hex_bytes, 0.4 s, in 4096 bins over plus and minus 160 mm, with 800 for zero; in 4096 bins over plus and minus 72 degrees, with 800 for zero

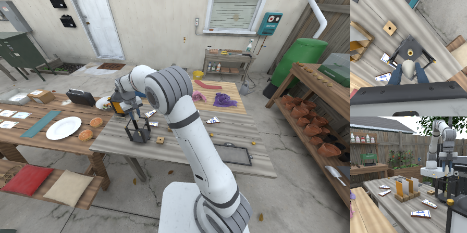R -245 523 505, 0 100 0, -77 0 -64, 32. Base. Camera 760, 0 72 69, 100 0 0

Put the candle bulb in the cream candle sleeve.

7C182DBF78067FB7D6BBE800800800
